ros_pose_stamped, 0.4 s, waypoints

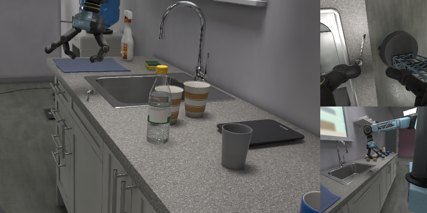R 222 545 312, 7 -19 -98, -16 -97 18, 49, tips 0 -38 159, 30 125 157, 0 35 161, -30 125 157. Camera 1696 206 606, -87 39 -29, 39 92 6
pose: {position: {x: 0.2221, y: 0.5454, z: 0.3120}, orientation: {x: 0.992, y: -0.076, z: 0.040, w: 0.092}}
gripper: {position: 0.0492}
thumb: {thumb_x: 0.0000, thumb_y: -0.0377, thumb_z: 0.1594}
index: {index_x: 0.0303, index_y: 0.1246, index_z: 0.1570}
middle: {middle_x: 0.0000, middle_y: 0.0348, middle_z: 0.1612}
ring: {ring_x: -0.0303, ring_y: 0.1247, ring_z: 0.1571}

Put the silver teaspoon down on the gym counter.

finished: true
